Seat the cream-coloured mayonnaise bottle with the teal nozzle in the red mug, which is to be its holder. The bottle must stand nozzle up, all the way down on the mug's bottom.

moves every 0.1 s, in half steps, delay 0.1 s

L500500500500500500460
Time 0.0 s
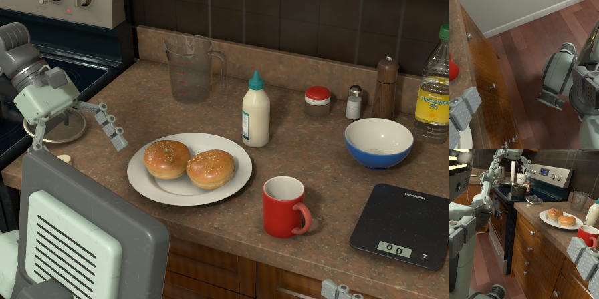C534 R518663409437507578578509562116e537736330 L446658480556573461443500418116e359680512

L505500507500498500460
L510502519500496500460
L521504538500492500500
L533506558500486500460
L541506572501478498467
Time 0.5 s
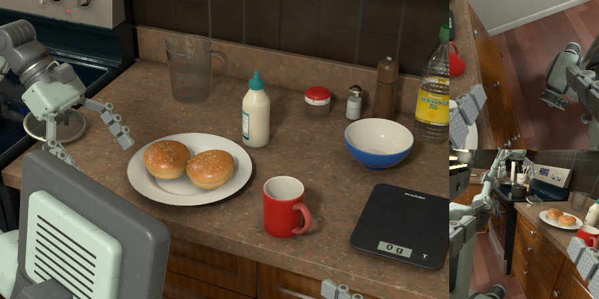C534 R518663409437507578578509562116e537736330 L449659486558573464447500415098e360680512

L546508583501472498500
L549508587501468498500e499484493
L549508587501466498500e497480489
L545506585502464496500
L545506582502462496500
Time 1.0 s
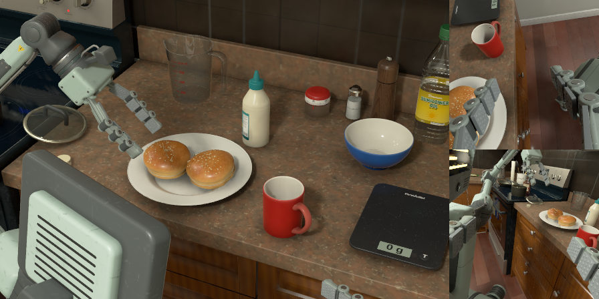C534 R518663409438507578578509562116e537736330 L462661509566572481472500404072e361676513

L544506580502462496500
L543506577502462496500
L541506576502462496500
L539504575502464496500
L540504573502464496500
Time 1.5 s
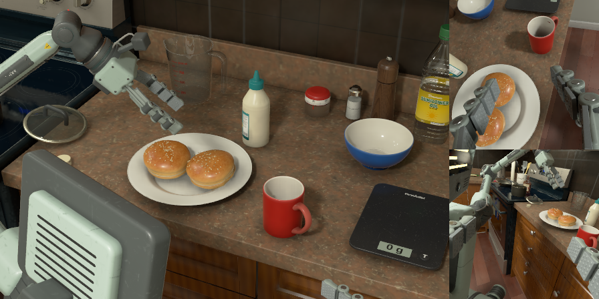C534 R518663409438507578578509562116e536736330 L474663531570571506507501400072e363669511

L542506574500462496500
L541506576500462496500
L542504579502464496500
L545504582502464496500
L545506585502464496500e552440491
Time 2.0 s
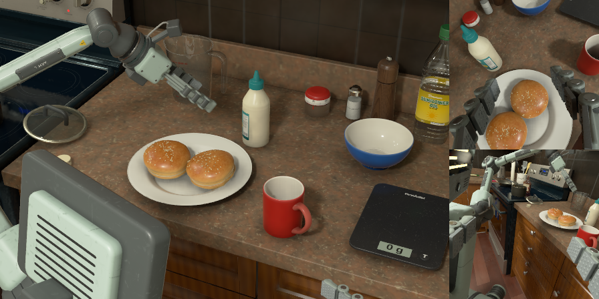C534 R518663409438507578578509562116e537736330 L487665555565570531543500410072e373653509

L547506586502464496500e560442493
L547506586502466496500e569450503
L546506583502472496500e570462510
L542504574502478496500e562486524
L533504558502484496500e549502526
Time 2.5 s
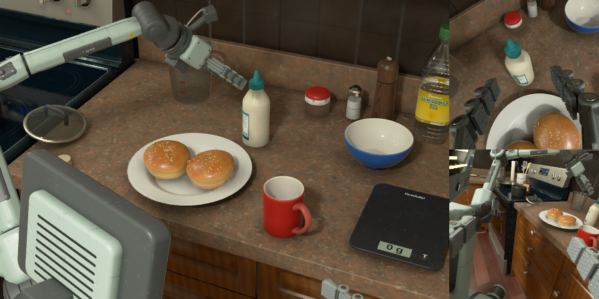C534 R518663409438507578578509562116e536736330 L498667576555569547565500424072e388642510

L523502542502488496500e535500516
L513500523
hold
hold
L502500501500500500484
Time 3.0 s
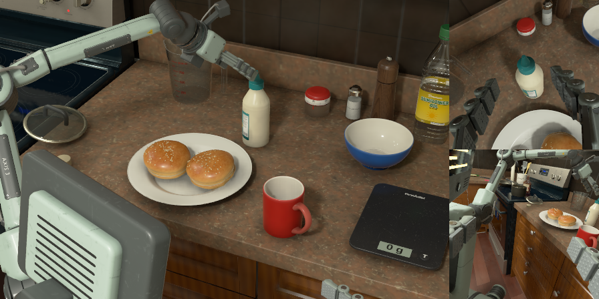C534 R518663409438507578578509562116e537736330 L503668584553568551570500429072e396642514

L506506506
L512516511
L521528520
L528536524
L532540526
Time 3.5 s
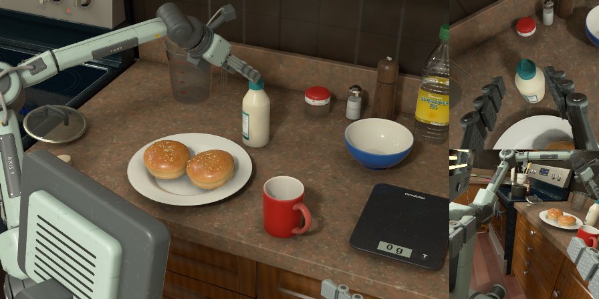C534 R518663409438507578578509562116e537736330 L506672587552568551570500429056e399643516

L530538525
L523530521
L515520515
L508510506
hold
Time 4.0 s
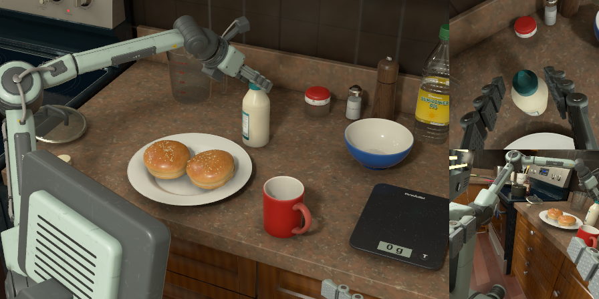C534 R518663409438507578578509562116e537736330 L513680593552568551570500429056e406645520

hold
L498498499500500500460
L500500500500500500460
L500500500500500500460
hold
hold
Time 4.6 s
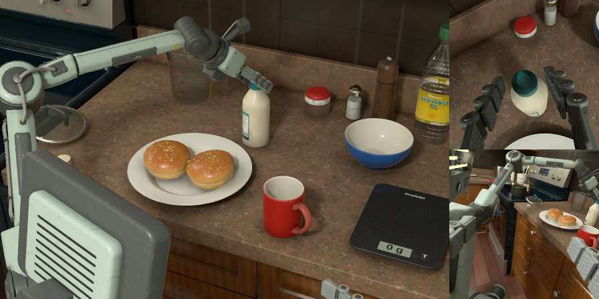C534 R518663409437507578578509562116e537736330 L513680593552568551570500429054e407645520

L500500500500500500460
L500500500500500500461
hold
hold
hold
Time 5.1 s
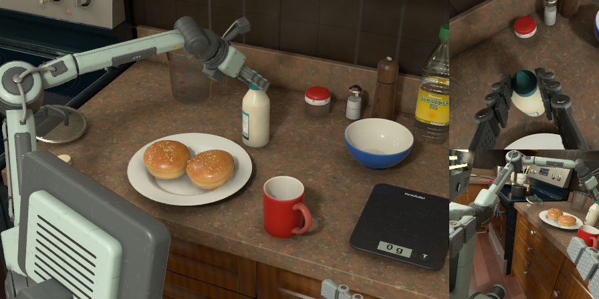C534 R518663409437507578578509562116e536736330 L513680593552568551570500429033e407645520

L501484498500502500500
L501468494500504500500
L504444475501508498500
L506430454503514499500
L509434428503520499500
L512450409501524498500
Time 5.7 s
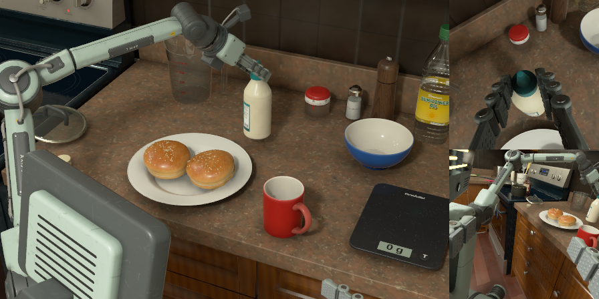C534 R518663409437507578578509562116e537736330 L514670587555568548565500424032e406644519

L514460401501526498500
L516464397500528500500
L514468397500530500500
L514470397498530499500
L515474395498530499500
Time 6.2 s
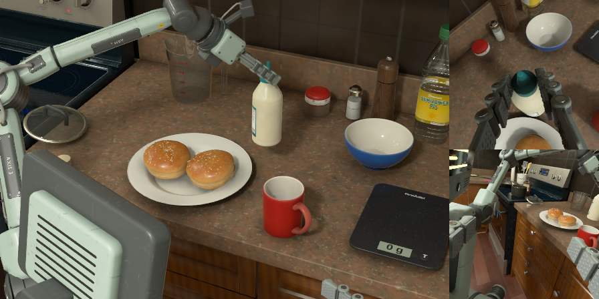C534 R518663409437507578578509562116e537736330 L518658557567568531542500409032e399642515

L516476393501530498500
L516480393501528498500
L515482395500526500500
L513488403498522499500
L511492411498516499500
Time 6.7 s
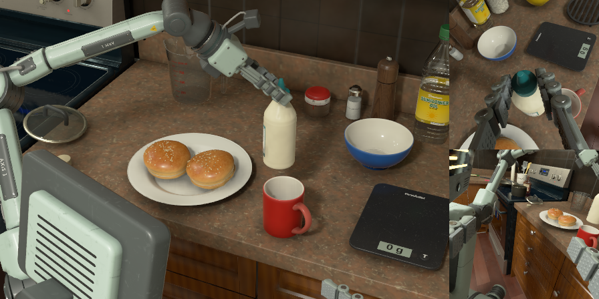C534 R518663409437507578578509562116e537736330 L522653531572568514519501402032e398641514

L508494434500512500500
L505496457
L503498481
L500498496498502499500
hold
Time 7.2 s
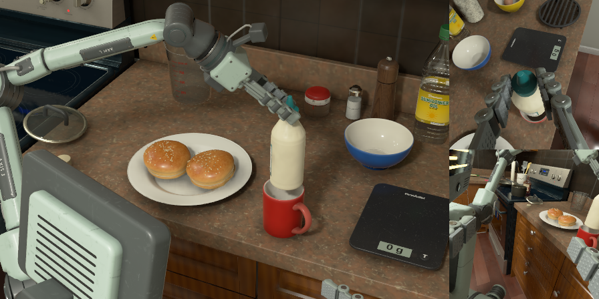C534 R518663409437507578578509562116e537736330 L524652515573568508510500401032e399639511

hold
L495506502
L491516504
L493526505
L497534501
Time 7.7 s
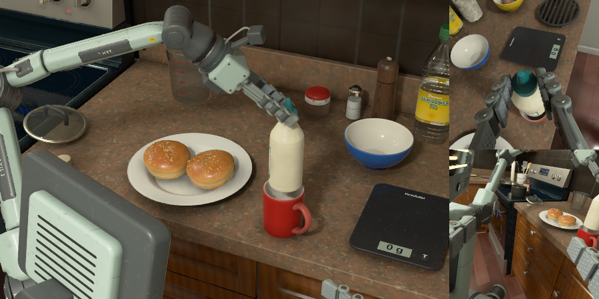C534 R518663409437507578578509562116e537736330 L523655516573568507510500400032e397640512

L500548500
L498558499
L498560499
L498558499
L498548499e495516513
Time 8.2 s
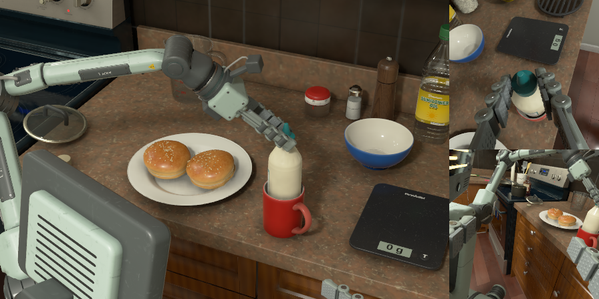C534 R518664409437507578578509562116e537736330 L523669516574567507510500400033e394644515

L498536499e499514511
L498526499
L498518499
hold
L498502499
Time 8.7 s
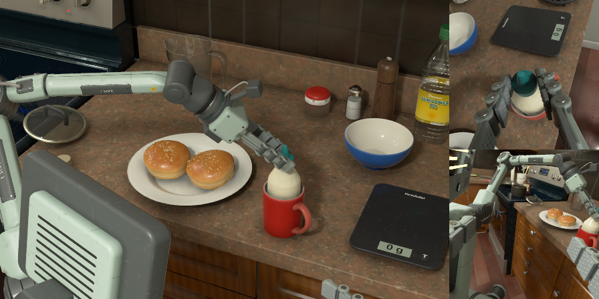C534 R518663409438507578578509562116e537736330 L523679516573567507509500400033e393648518

hold
hold
L500504500499500502529
hold
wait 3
L500500500500500500500
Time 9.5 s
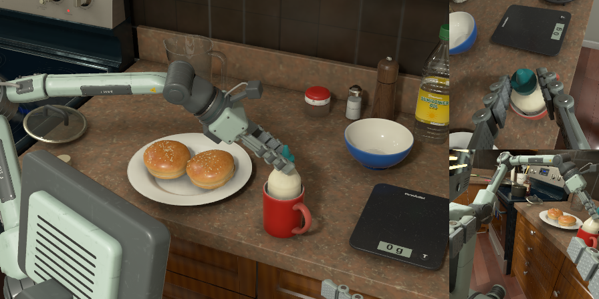C534 R518664409437507578578509562116e537736330 L523679516573568507509500400041e394648518

hold
L500500500
L496494500
L485484499
L470468497
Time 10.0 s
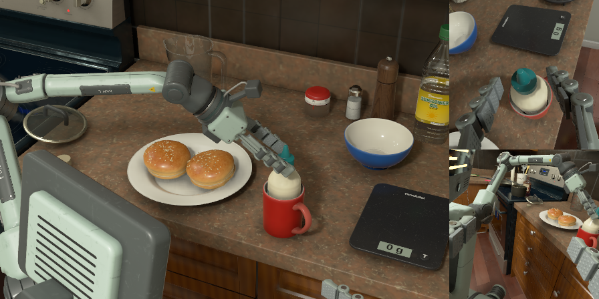C534 R518664409437507578578509562116e537736330 L522678516573568507509500400062e393648518

L453454495
L444444495
L439440495
L450448496
L465464497
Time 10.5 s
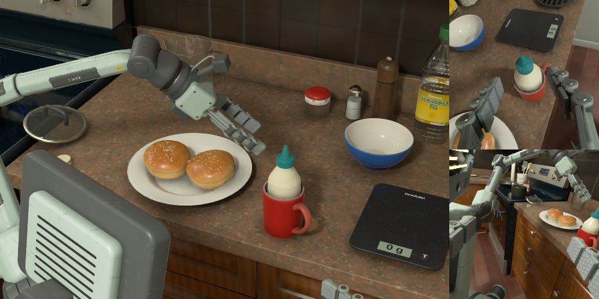C534 R518663409437507578578509562116e537736330 L508664515574567507509500400062e384652516

L480480499
L491492500
hold
hold
hold
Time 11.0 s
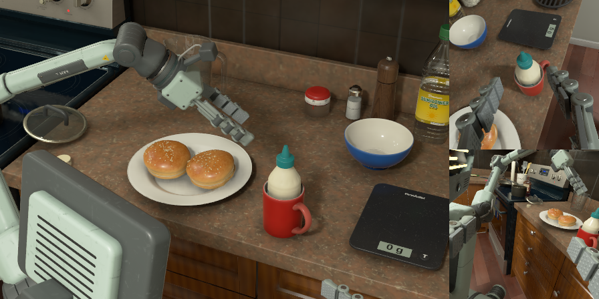C534 R518663409437507578578509562116e537736330 L504661514573568507509500400062e381653515

hold
hold
hold
hold
hold
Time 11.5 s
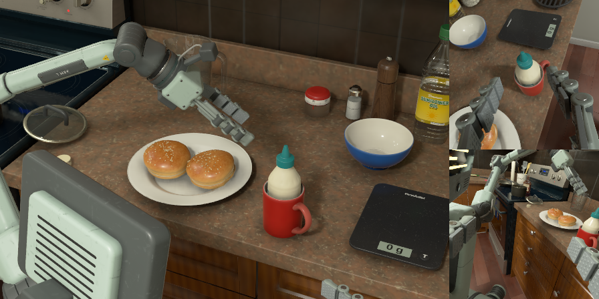C534 R518663409437507578578509562116e537736330 L504661514573568507509500400062e381653515

done
